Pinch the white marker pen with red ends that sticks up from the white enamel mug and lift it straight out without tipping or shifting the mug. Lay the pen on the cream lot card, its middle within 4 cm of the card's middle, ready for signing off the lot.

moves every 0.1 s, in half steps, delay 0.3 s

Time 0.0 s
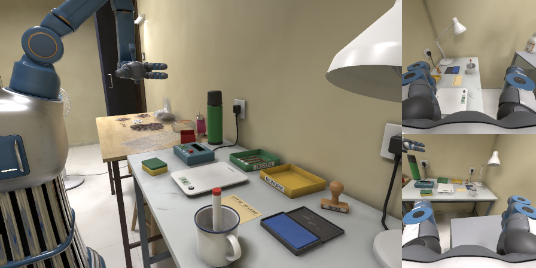C515 R352511342598507519520488403115t500428616i515570617m485570617e272436347 L452500447549507413413502451115t500572616i515429617m485429617e422420485

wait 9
L502500499i500501500m500501500
L511508484501500502500t500495500i500506500m500506500
L522518466504502502500t500488500i500512500m500512500
L535530446507502502500t500488500i500511500m500511500
L545538429508502504500t500490499i500511499m500511499
L548540424511504504500t500490499i500511499m500511499
L548540424512504506500t500489500i500511500m500511500
L548540424512502506500t500488498i500512497m500512497
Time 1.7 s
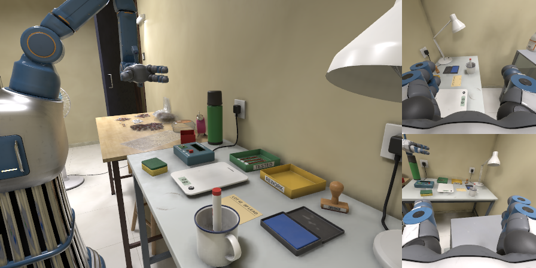C515 R352511342598507519519488403115t500428616i515570617m485570617e272436347 L456504439548510413412502452101t500563617i515440618m485440618e426422483

L548540427511502504500t500488496i500512495m500512495
L548542427511504504500t500488494i500513493m500513493
L548544427512504506500t500494497i500506497m500506497
L547542425513504508500t500495497i500505497m500505497
L547542425513502508500t500499500i500501500m500501500e525532464
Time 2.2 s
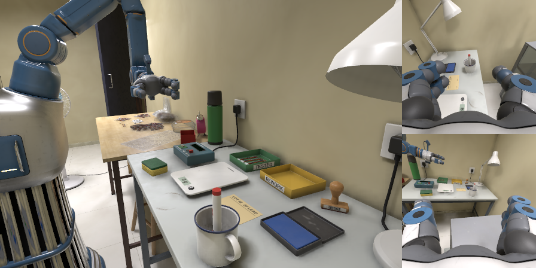C515 R352511342598507519519488403115t500428616i515570617m485570617e272436347 L470515418544521413410502455069t500547615i515456615m485456615e435428474

L547544425515502506500t500493499i500505499m500505499e525536464
L546544428515504506500t500498499i500501500m500501500
L543544428515506506500t500495498i500504499m500504499
L542546429516506508500t500501499i500500499m500500499
L542548429519506508500t500499499i500501499m500501499
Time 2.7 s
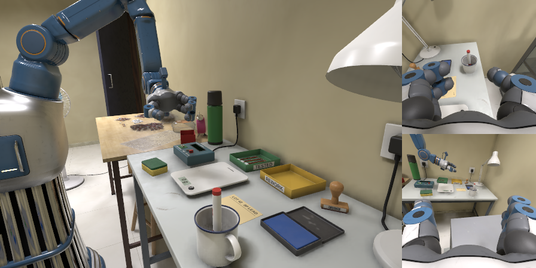C515 R352511342598507519519488403115t500428616i515570617m485570617e272436347 L484528397539534414409502459053t500539611i515464611m485464611e443438464

L539548431519506508500t500495498i500504498m500504498
L533544440515504506500t500501499i500499500m500499500
L527540450512502503500
L518534461507502502500t500503500
L511526472
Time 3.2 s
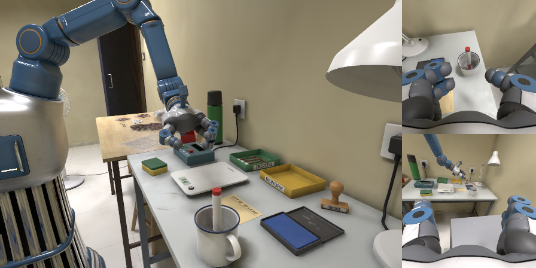C515 R352511342598507519519488403115t500428616i515570617m485570617e272436347 L495541376530549418406500466047t500535609i515466610m485466610e448450450

L506514485
hold
hold
hold
hold
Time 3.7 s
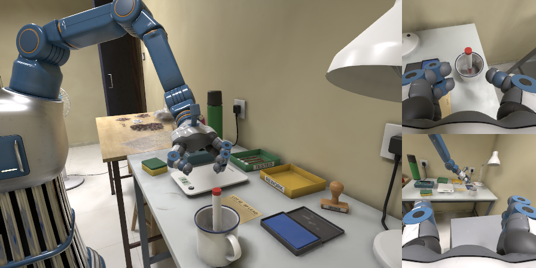C515 R352511342598507519519488403115t500428616i515570617m485570617e272436347 L500550366527554421406500467050t500537609i515465610m485465610e450459442

L507512482t500497499i500502499m500502499
L514524465t500495499i500504499m500504499
L517534452i500504499m500504499
L517536450t500495500i500505500m500505500
L515530456t500495500i500505500m500505500
L512522466t500495500i500505500m500505500
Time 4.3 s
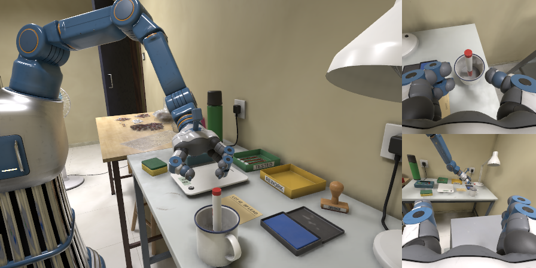C515 R352511342598507519520488403115t500428616i515570617m485570617e272436346 L502552362528554421406500467047t500535608i515466610m485466610e450463439

L508516477t500495500i500505500m500505500
L505510484t500495500i500505500m500505500
Lt500495500i500505500m500505500
Lt500495500i500505500m500505500
Lt500495500i500505500m500505500
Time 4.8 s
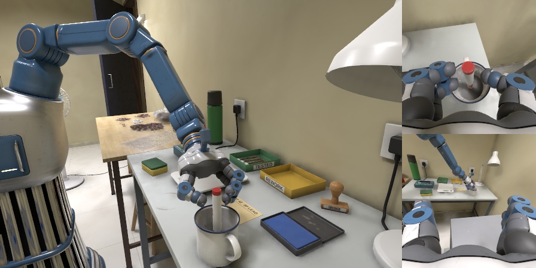C515 R352511342598507519519488403115t500428616i515570617m485570617e272436347 L506560351527554421406500467033t500528608i515472609m485472609e449475429

Lt500495500i500505500m500505500
Lt500495500i500505500m500505500
Lt500495500i500505500m500505500
Lt500495500i500506500m500506500
Lt500495500i500506500m500506500
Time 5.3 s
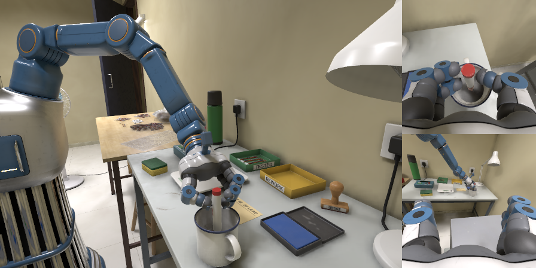C515 R352511342598507519520488403115t500428616i515570617m485570617e272436346 L506561350528554421406500467020t500521608i515479610m485479610e449477429

Lt500499499i500501499m500501499
Lt500498498i500502498m500502498
L500498500t500497497i500503497m500503497
L500486500
L500470500t500496498
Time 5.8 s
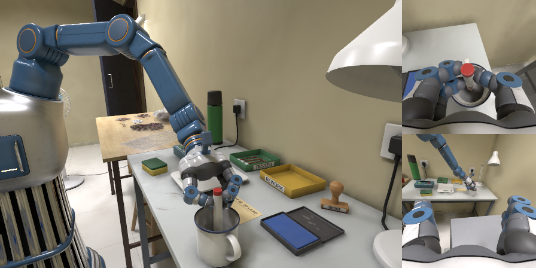C515 R352511342598507519520488403115t500428616i515570617m485570617e272436346 L506560350528554421406500467012t500517609i515483611m485484611e449477429

L500450500
L500434500
L500420500
L500416503503500498500
L500430517519506478500
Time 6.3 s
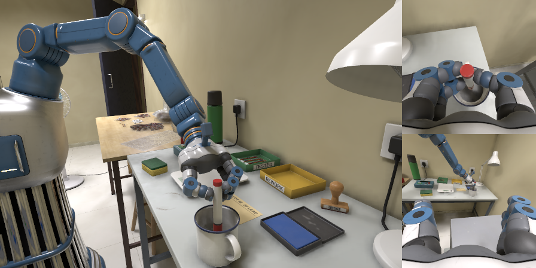C515 R352511342598507519520488403115t500428616i515570617m485570617e272436346 L506554350528554421406500467011t500517608i515483610m485483610e449471430

L503454530537514460500
L504478539549522451500
L505498544555526449500
L505514546557528453500e473466468
L503526550558528457500e459470431
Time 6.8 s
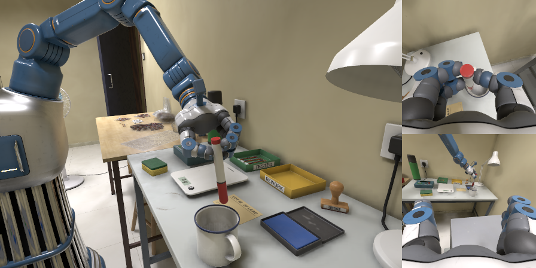C515 R352511342598507519520488403115t500428616i515570617m485570617e272436346 L506535354533561428406520473011t500517608i515483610m485483610e445451432

L504532549557530460500e455484419
L507540550560532463500
L508548551562532469500
L507552547561530475500
L506558541559530479500
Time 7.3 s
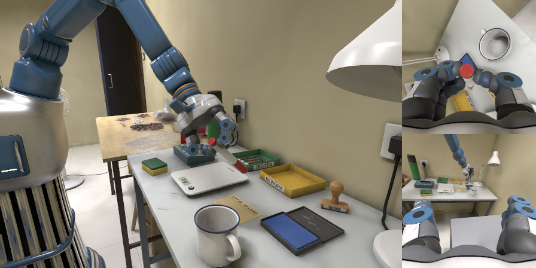C515 R352511342598507519519488403115t500428616i515570617m485570617e272436347 L508540367547575454423561521011t500517608i515483610m485483610e437443420

L504566535557530483500
L504574532552528486500
L505578526543522490500
L502576519528514497500
L501568514513506498500
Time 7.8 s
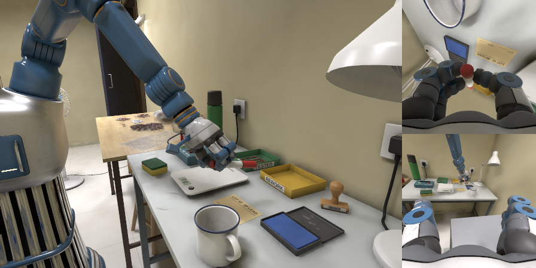C515 R352511342598507519519488403115t500428616i515570617m485570617e272436347 L509556379556581484452548573011t500517608i515483610m485483610e429454401

L500554507504502499500i499503498m500504497
L499538498
L501518502
hold
hold
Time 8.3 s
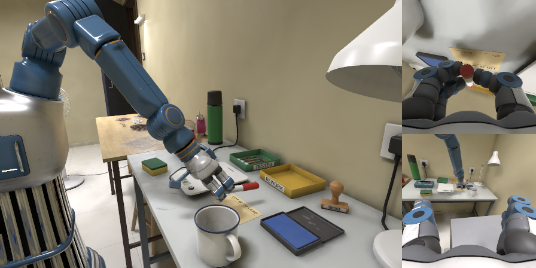C515 R352511342598507519520488403115t500428616i515570617m485570617e272436347 L510575384558581496464531588011t500517608i515483610m485483610e429472397

hold
L498500501
L498502501
L498508501
L500514500500500497500
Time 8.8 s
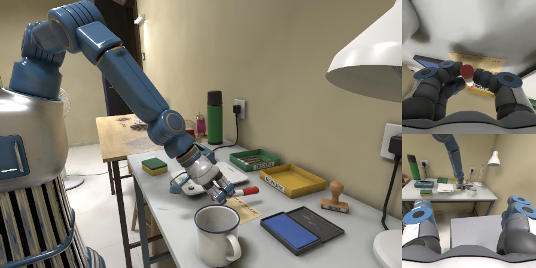C515 R352511342598507519520488403115t500428616i515570617m485570617e272436347 L510577384558581496464531588011t500517608i515483610m485483610e430474398

L500520500
L498520497
L500518500
L498514501
L497510500
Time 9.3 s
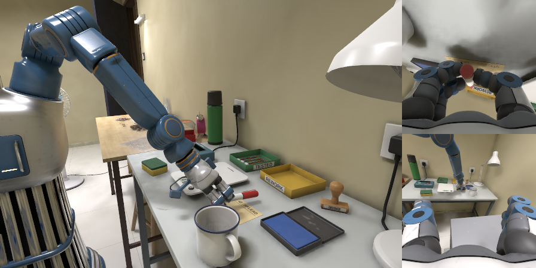C515 R352511342598507519520488403115t500428616i515570617m485570617e272436347 L510581384559581496464531588011t500517608i515483610m485483610e427479395

L500506497
hold
hold
hold
hold
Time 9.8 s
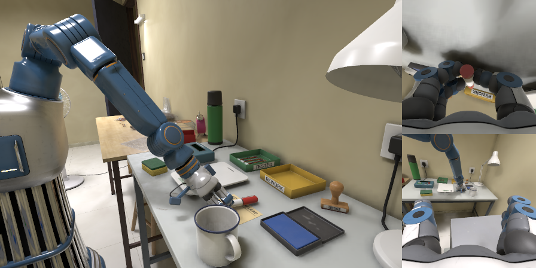C515 R352511342598507519520488403115t500428616i515570617m485570617e272436347 L510585384559581496464531588011t500517608i515483610m485483610e427483395

hold
L498500501t500497499i500502499
L498502501t500499499i500501499m500501499
L500500500t500501500i500499500m500499500
L500498500t500502500i500499500m500498500
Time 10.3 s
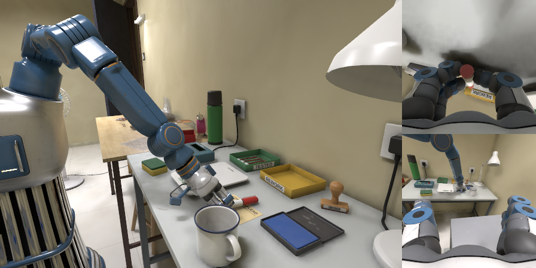C515 R352511342598507519520488403115t500428616i515570617m485570617e272436347 L510585384559581496464531588011t500517608i515483610m485483610e428483396

L498496501t500502500i500498500m500498500
L498490501t500503500i500497500m500497500
L496480501t500506500i500494500m500494500e489486488
L493468500t500511500i500490500m500490500e486474485
L486454501t500515500i500486500m500486500e476462478
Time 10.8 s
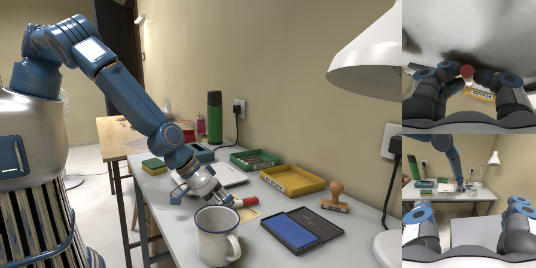C515 R352511342598507519520488403115t500428616i515570617m485570617e272436347 L510584384559581496464531588014t500518608i515482610m485482610e427483395

L480440503t500516502i500484502m500484502e469448476
L474430502i500488502m500488502e462444473
R498500501 L466430505e456440475
L468434504e462440483
L472448503i500499500e471448492
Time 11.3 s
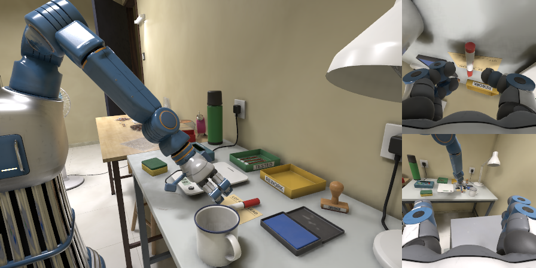C515 R352511342598507519520488403115t500428616i515570617m485570617e272436346 L507574384559580496464531588041t500532609i515469610m485469610e421474390

L480462503e479462496
L484472502e486472498
L491484502e493484500
Le498494501
hold
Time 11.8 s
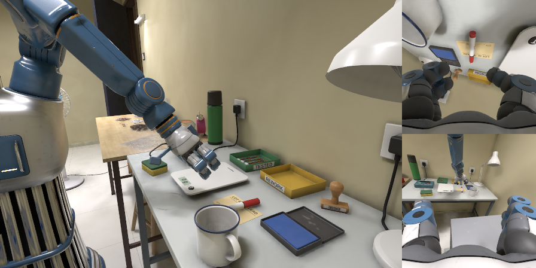C515 R352511342598507519520488403115t500428616i515570617m485570617e272436347 L499558384559580496464531588054t500539610i515462612m485462612e412460385

hold
hold
hold
L500500500
hold
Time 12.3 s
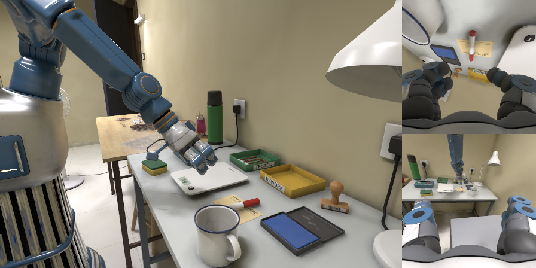C515 R352511342598507519520488403115t500428616i515570617m485570617e272436347 L498556385559581496464531588055t500539610i515462612m485462612e411458385

hold
hold
hold
hold
hold
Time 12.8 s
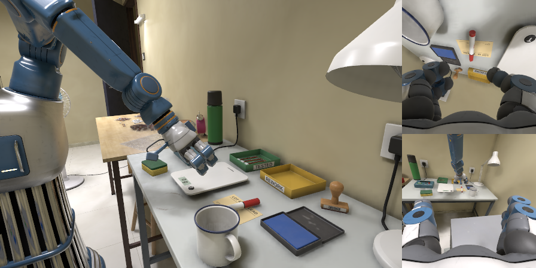C515 R352511342598507519520488403115t500428616i515570617m485570617e272436347 L498556384559581496464531588055t500539610i515462612m485462612e411458385

hold
hold
hold
hold
hold
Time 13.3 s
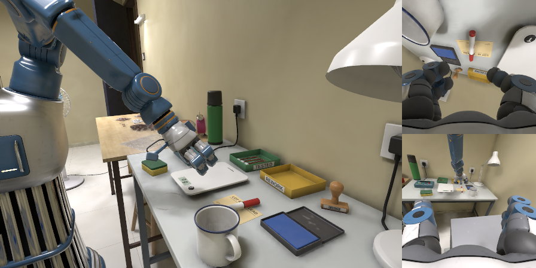C515 R352511342598507519520488403115t500428616i515570617m485570617e272436347 L498556384559580496464531588055t500539610i515462612m485462612e411458385

done
